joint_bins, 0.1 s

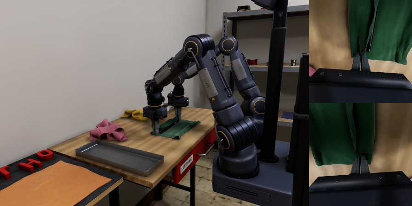R joints -32 31 -23 99 -10 56 -74, 460 -137 818, 1 0 -100, 100 2 1, 3. L joints -37 34 -26 97 -6 57 -71, 461 112 818, 0 -1 -100, -100 -2 0, 2. Torso joints 358. Base. Camera -106 1013 1219, 52 -82 -24, -85 -53 -3

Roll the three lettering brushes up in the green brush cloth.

127 125 128 129 127 127 129 8 125 125 127 130 125 126 131 7 128 128 128 128
